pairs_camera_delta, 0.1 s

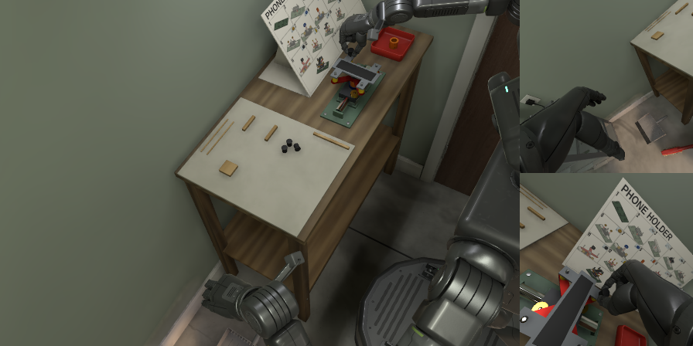R 267 -360 1372, 6 51 86, -84 -44 32, 2, tips 16 34 124, 17 57 125, 6 45 63, -10 43 56, -22 42 51. L -40 267 955, 11 54 84, 82 43 -38, 96, tips 15 12 123, 21 -106 124, 4 -106 125, -13 -107 122, -28 -104 102. Base. Camera 1926, -10 -54 -84

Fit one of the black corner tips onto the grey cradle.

R: position x=+1 y=+2 z=+3 grip=-2 thumb thumb_x=+3 thumb_y=+27 thumb_z=-12 index index_x=+5 index_y=-27 index_z=-15 middle middle_x=+0 middle_y=+0 middle_z=+0 ring ring_x=+0 ring_y=+0 ring_z=+0 little little_x=+1 little_y=-1 little_z=+0 | L: position x=+0 y=+0 z=+0 rotation rx=-0.1 ry=+0.0 rz=+0.0 | base forward=+0 left=+0 turn_left=+0.0
